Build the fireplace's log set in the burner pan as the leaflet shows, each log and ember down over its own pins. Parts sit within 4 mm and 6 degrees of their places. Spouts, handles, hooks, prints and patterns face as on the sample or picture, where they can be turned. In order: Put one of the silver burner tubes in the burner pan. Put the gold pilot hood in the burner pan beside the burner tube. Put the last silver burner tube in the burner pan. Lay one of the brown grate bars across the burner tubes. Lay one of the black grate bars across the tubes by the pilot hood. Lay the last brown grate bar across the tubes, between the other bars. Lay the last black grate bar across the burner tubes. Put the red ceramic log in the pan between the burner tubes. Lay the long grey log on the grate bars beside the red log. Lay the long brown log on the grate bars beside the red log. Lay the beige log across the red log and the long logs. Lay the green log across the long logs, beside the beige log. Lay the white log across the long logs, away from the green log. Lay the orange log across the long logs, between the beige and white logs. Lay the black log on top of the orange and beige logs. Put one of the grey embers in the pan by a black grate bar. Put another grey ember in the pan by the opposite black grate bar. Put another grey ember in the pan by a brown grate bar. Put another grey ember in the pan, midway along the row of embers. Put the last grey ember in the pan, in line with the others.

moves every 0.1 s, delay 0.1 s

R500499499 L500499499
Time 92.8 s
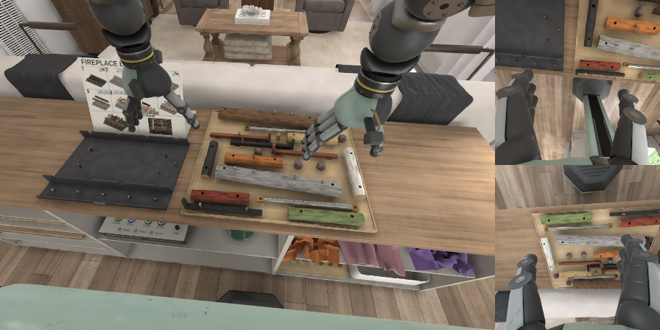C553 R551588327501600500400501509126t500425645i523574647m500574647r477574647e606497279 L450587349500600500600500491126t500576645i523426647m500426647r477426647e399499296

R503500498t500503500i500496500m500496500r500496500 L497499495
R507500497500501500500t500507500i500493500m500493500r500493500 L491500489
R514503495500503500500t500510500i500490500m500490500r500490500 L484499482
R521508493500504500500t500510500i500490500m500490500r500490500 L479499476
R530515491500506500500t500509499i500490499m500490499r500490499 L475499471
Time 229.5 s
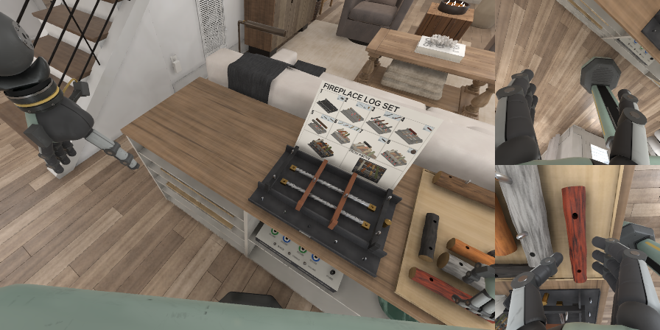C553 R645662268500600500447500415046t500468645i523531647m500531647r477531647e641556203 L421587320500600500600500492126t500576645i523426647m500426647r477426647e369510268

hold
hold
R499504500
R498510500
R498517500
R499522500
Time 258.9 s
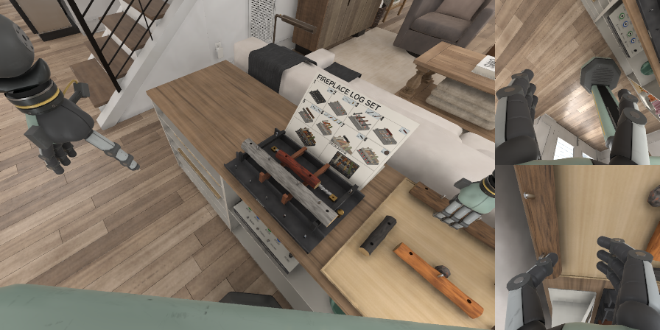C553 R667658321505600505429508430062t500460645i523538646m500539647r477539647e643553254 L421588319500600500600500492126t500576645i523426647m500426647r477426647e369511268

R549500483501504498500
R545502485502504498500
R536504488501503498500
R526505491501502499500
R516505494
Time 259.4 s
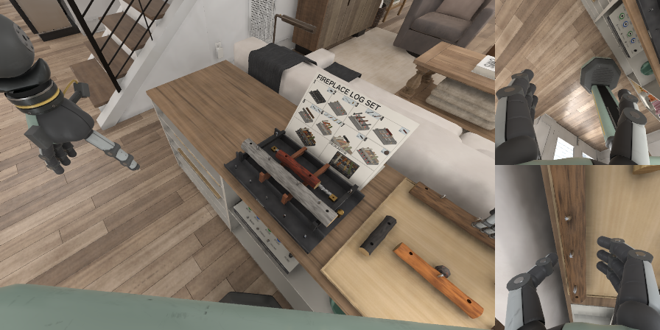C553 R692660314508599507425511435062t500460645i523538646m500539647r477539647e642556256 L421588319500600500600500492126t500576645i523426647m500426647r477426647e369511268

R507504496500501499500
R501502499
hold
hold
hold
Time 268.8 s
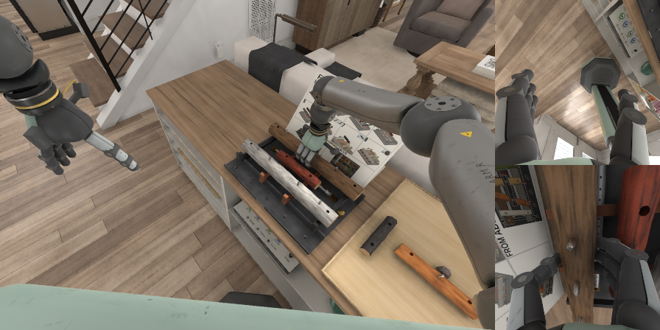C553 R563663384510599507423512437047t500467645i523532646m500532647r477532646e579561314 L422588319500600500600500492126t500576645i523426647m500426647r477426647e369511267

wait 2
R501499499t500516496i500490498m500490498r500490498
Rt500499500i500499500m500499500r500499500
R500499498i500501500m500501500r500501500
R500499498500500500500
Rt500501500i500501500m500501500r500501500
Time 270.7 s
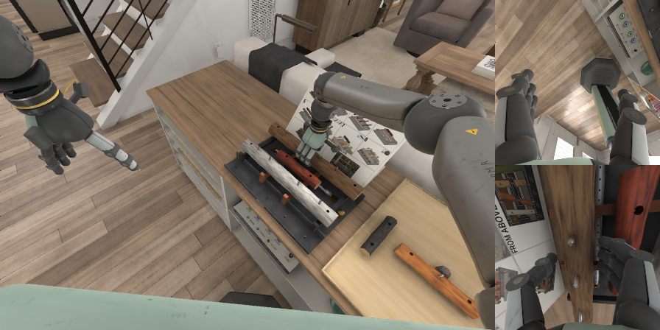C553 R563657384510599507423512437064t500458645i523540646m500540647r477540647e580558314 L422588319500600500600500492126t500576645i523426647m500426647r477426647e369511267

R508469489
R515473482e526474491
R523481474499500501500e536477487
R530490466e543487481
R535497460499500501500e548495475
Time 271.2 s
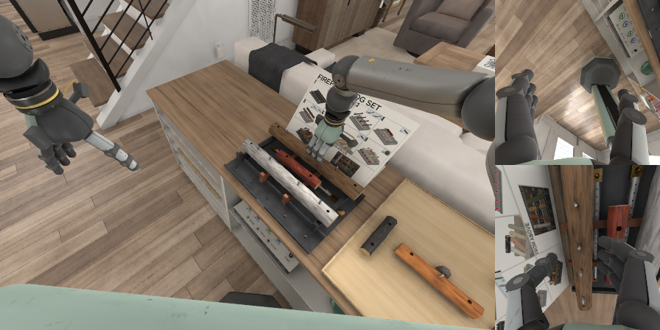C553 R572646373509599506423511437064t500458645i523540646m500540647r477540647e599547308 L422588319500600500600500492126t500576645i523426647m500426647r477426647e370511267

R538500458e547496471
R538501457499500502500
R538500457
R537500458499500501500
R538501457
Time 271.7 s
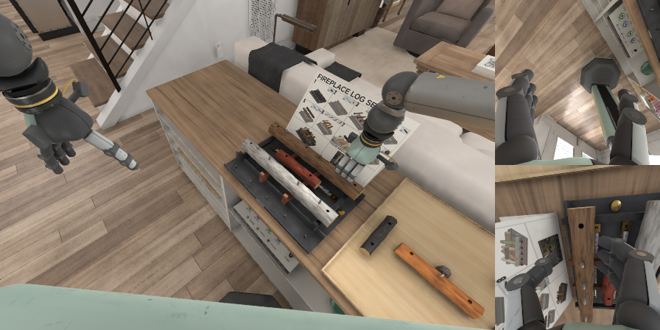C553 R592646350507600506423509437064t500458645i523540646m500540647r477540647e623546289 L421588319500600500600500492126t500576645i523426647m500426647r477426647e369511267

R537501457499500501500
R537501457
R537502458499500501500e525501457
R537503458
R537504458499500501500
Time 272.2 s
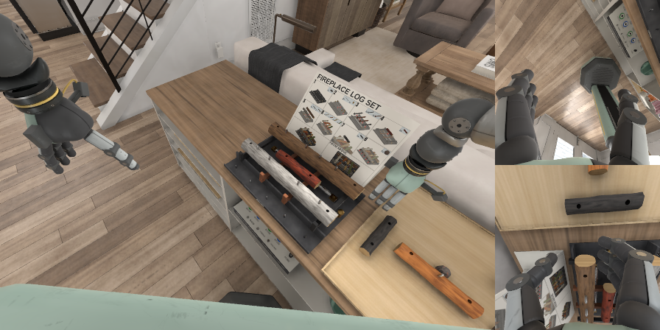C553 R614647325505600504423507437064t500458645i523540646m500540647r477540647e639547264 L421588319500600500600500492126t500576645i523426647m500426647r477426647e369511267

R537506459
R539507460499500500500
R541508462499500500500
R542508464499500501500
R542507466
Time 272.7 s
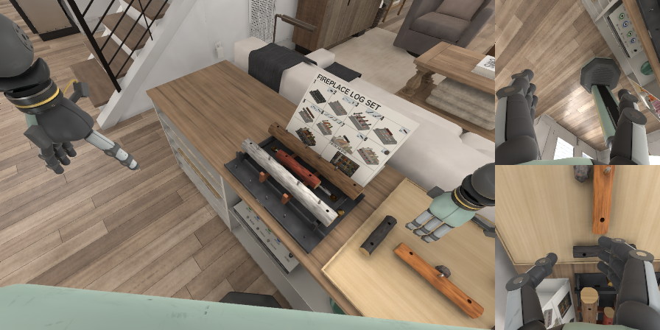C553 R634651307504600503423504436064t500458645i523540646m500540647r477540647e646552238 L421588319500600500600500492126t500576645i523426647m500426647r477426647e369511268

R544507466499500500500
R545508465499500500500
R545507466
R544506467
R544506466499500500500
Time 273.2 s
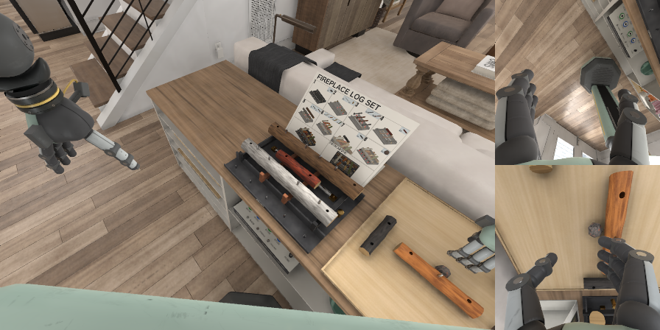C553 R658656289502600502423503436064t500458645i523540646m500540647r477540647e645555221 L421588319500600500600500492126t500576645i523426647m500426647r477426647e369511268

R544506466499499501500
R544506466e499504490
R544506467500500500500e500504494
R544505466e501502497
R543505466499500500500e501500504
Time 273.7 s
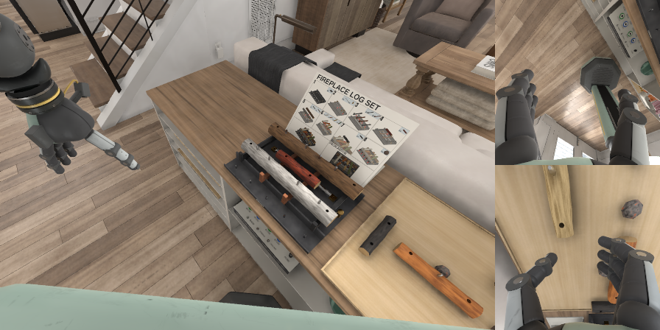C553 R683660271500600501423501436064t500458645i523540646m500540647r477540647e644556215 L421588320500600500600500492126t500576645i523426647m500426647r477426647e369511268

R542506468e503499511
R537505473499500500500e502498516
R530505477
R521505484
R511504490
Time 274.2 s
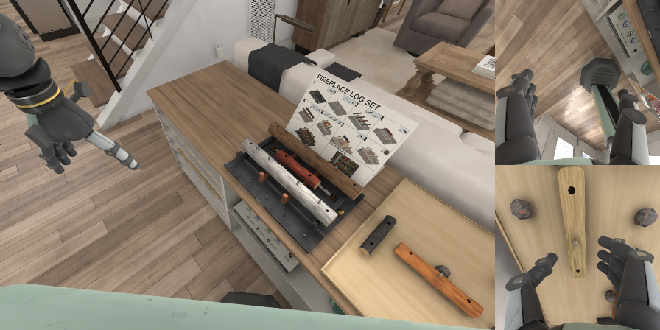C553 R701663257499600499423499436064t500458645i523540646m500540647r477540647e645556223 L421588320500600500600500492126t500576645i523426647m500426647r477426647e369511268

R504502495
hold
hold
hold
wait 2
R498499501
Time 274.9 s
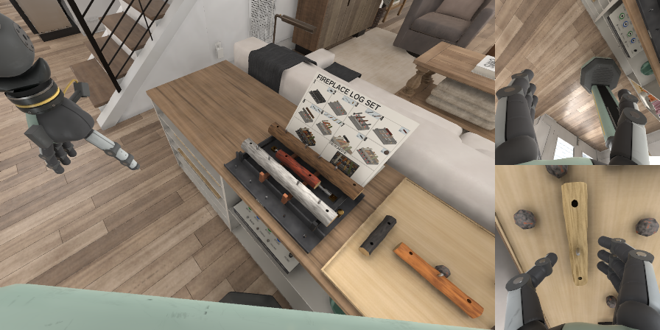C553 R702664256500600499423499436064t500458645i523540646m500540647r477540647e645556223 L421588320500600500600500492126t500576645i523426647m500426647r477426647e369511268

hold
R498499500
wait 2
R499499499t500501500i500499500m500499500r500499500
R499500499t500505500i500495500m500495500r500495500
R499502499
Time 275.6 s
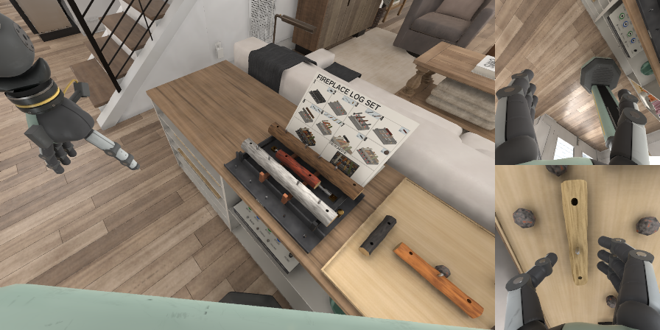C553 R702664257500600499423499436062t500459645i523539646m500539647r477539647e645556224 L421588320500600500600500492126t500576645i523426647m500426647r477426647e369511268

R499504500t500505500i500495500m500495500r500495500
R500506500t500505500i500495500m500495500r500495500
R500507499501501500500t500505500
R499511499i500498500m500498500r500498500
R499514499t500511498i500494499m500494499r500494499
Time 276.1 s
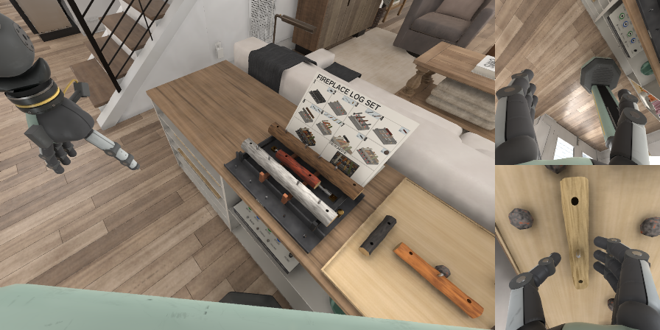C553 R702669257500600500423500436049t500466645i523532647m500532647r477532647e645557226 L421588320500600500600500492126t500576645i523426647m500426647r477426647e369511268

R499516500t500501500i500499500m500499500r500499500
R499514500500500500500
R499510499t500497501
R499505499
R499501499
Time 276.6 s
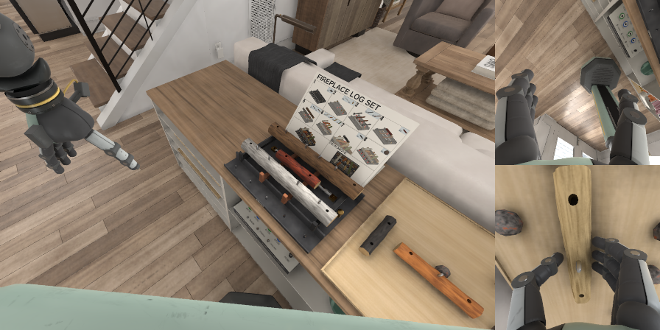C553 R702676257499600500423499437046t500468645i523531646m500531647r477531647e645558231 L421588320500600500600500492126t500576645i523426647m500426647r477426647e369511268

hold
hold
hold
Rt500504500i500497500m500496500r500497500
Rt500507500i500493500m500493500r500493500
Rt500510500i500490500m500490500r500490500
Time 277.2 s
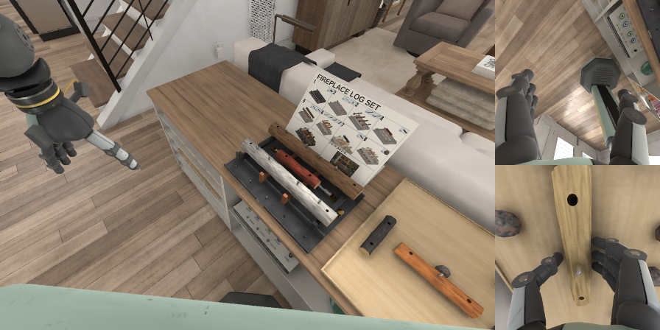C553 R702676257499600500423499436038t500471645i523527647m500527647r477527647e645558231 L421588320500600500600500492126t500576645i523426647m500426647r477426647e369511268

Rt500511500i500489500m500489500r500489500
Rt500505498i500499499m500498499r500498499
Rt500517493i500494497m500493497r500494497
Rt500529487i500488495m500488495r500488495
Rt500530486i500485495m500485495r500485495
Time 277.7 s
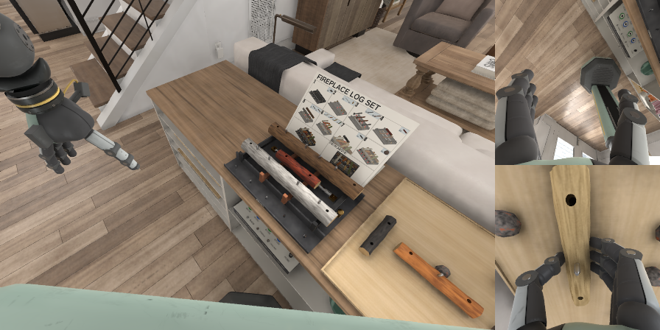C553 R702676257499600500423499436033t500475644i523525646m500525646r477525646e645558231 L421588320500600500600500492126t500576645i523426647m500426647r477426647e369511268

Rt500530487i500483495m500482495r500483495
R499498499
hold
Rm500482494
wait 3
R500497499
hold
hold
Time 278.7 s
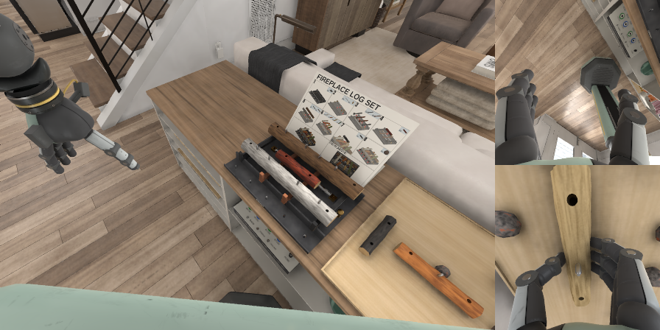C553 R702676256500600500423499436032t500475644i523525646m500525647r477525646e645558231 L421588320500600500600500492126t500576645i523426647m500426647r477426647e369511268

hold
R498495499
R498490499
R498483500
R497476501500501500500
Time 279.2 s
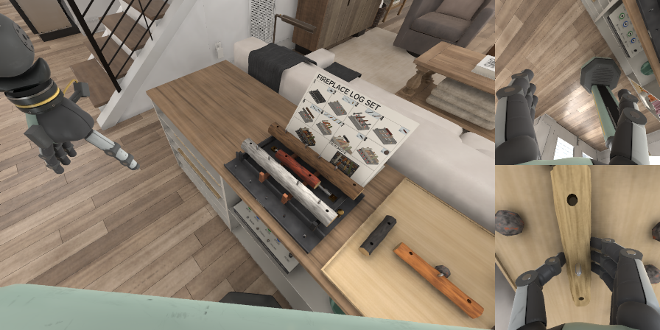C553 R702672257500600500423499436032t500475644i523525646m500525647r477525646e645557228 L421588319500600500600500492126t500576645i523426647m500426647r477426647e369511268

R492472504500504500500
R486472508500508500500
R478475515500512500500e499493483
R470479521500516501500
R462485526500520501500
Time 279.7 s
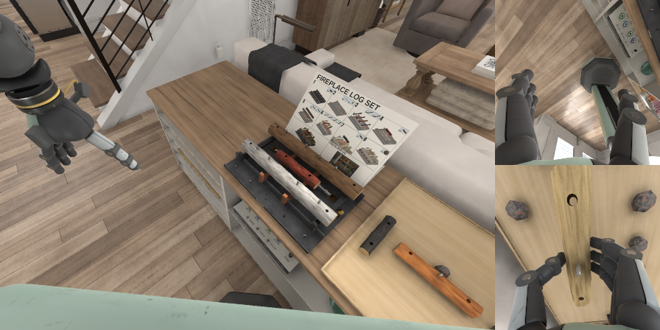C553 R693660263500600500413499451032t500475644i523525646m500525647r477525646e645555218 L421588320500600500600500492126t500576645i523426647m500426647r477426647e369511268

R457489531500523500500
R455491531500523500500
R454492532500523501500
R453492532500522501500
R454492533501519501500
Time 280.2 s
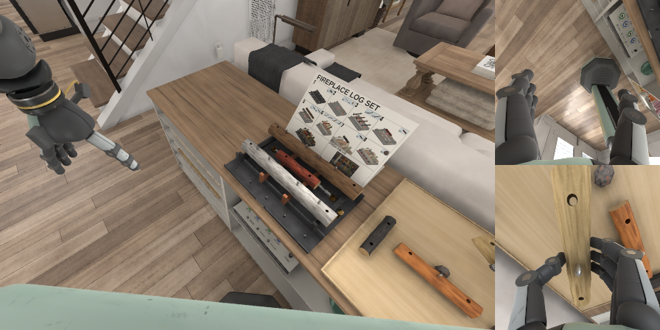C553 R667656282500600500400500494032t500475644i523525646m500525647r477525646e645554218 L421588320500600500600500492126t500576645i523426647m500426647r477426647e369511268

R455492532501515501500
R454492532500513501500
R453491532500511501500
R454491532500509501500
R453491532500508500500
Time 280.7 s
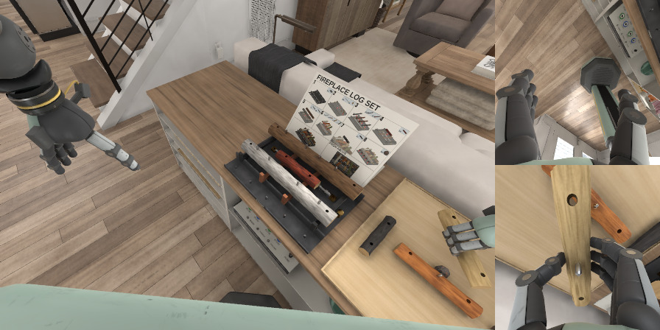C553 R642652300499600500401499516032t500475644i523525646m500525647r477525646e646554230 L421588319500600500600500492126t500576645i523426647m500426647r477426647e369511268

R455491531500508500500
R454490533501509501500
R454491532500509501500e494495542 Le502500501
R455491531500508500500e492493544
R456489532500508500500e490493544
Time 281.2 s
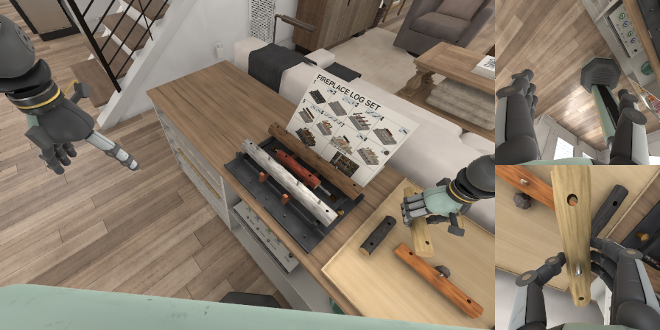C553 R620648316499600501404499530032t500475644i523525646m500525647r477525646e643551251 L421588319500600500600500492126t500576645i523426647m500426647r477426647e369511268

R454490531500508501500e487495544
R454490532500508501500e482494546
R455490531500508500500e479491546
R455490532501508500500e475486545
R454490532501508501500e472486544
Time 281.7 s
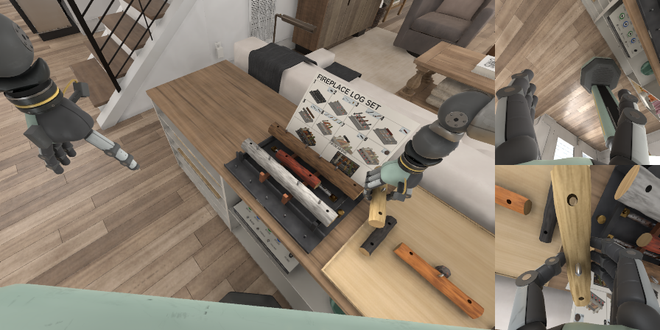C553 R596643334499600501410499544032t500475644i523525646m500525647r477525646e633546275 L421587319500600500600500492126t500576645i523426647m500426647r477426647e369510267

R455490531500508501500e468487543
R455492532500509500500e462487544
R456494531500508500500e461493540
R455495531501508500500e461498536
R458498529501508500500
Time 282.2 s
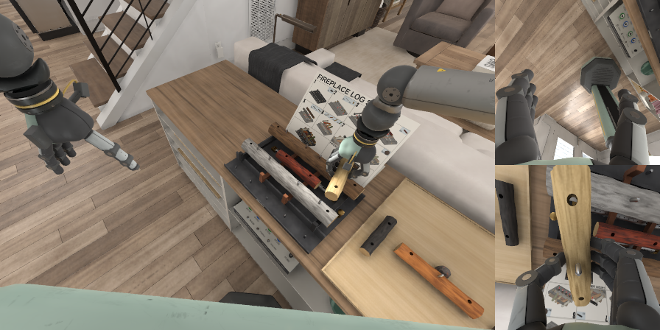C553 R569640353500600501419499559032t500475644i523525646m500525647r477525646e615541297 L422588319500600500600500492126t500576645i523426647m500426647r477426647e369511267

R464502525501507501500
R471505520500505501500
R479507514500504500500
R486506509
R494505504501501500500
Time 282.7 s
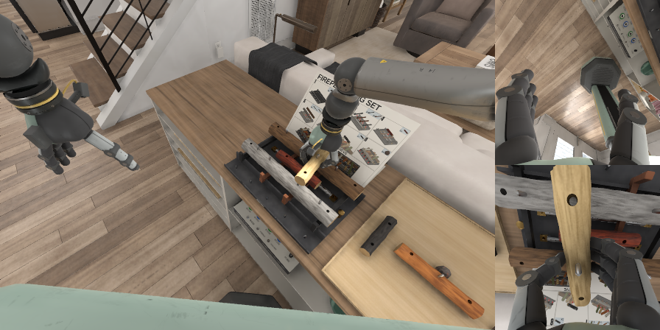C553 R557643362499600500424499565032t500475644i523525646m500525647r477525646e600545307 L422588319500600500600500492126t500576645i523426647m500426647r477426647e370511267

R499503501
R501501499
hold
hold
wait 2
R501499499
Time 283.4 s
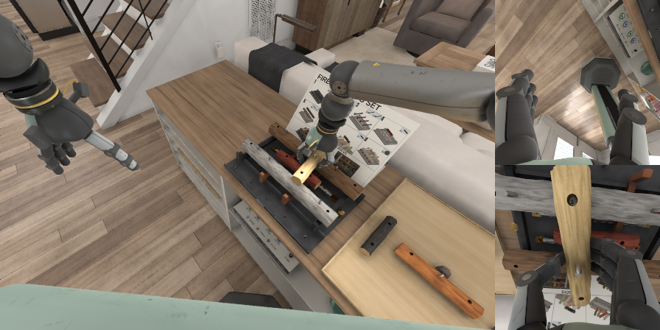C553 R557645363499600501424499565032t500475644i523525646m500525647r477525646e599546307 L422588319500600500600500492126t500576645i523426647m500426647r477426647e369511267

R502500498
hold
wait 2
R501500498
R501501498t500528488r500482495
R500504498
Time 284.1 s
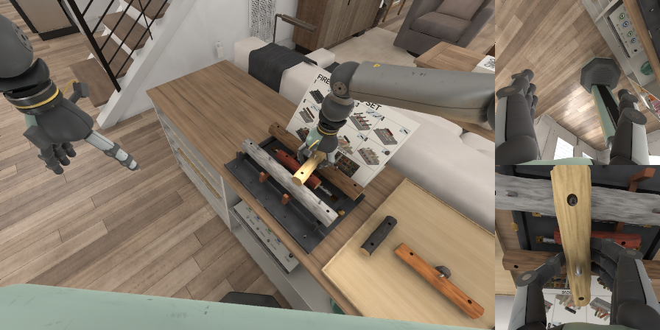C553 R557645362499600501424499565032t500475644i523525646m500525647r477525646e600546307 L422588319500600500600500492126t500576645i523426647m500426647r477426647e370511267

R500506498501500501500
R500507498
R501507499
R501508499
R500509499
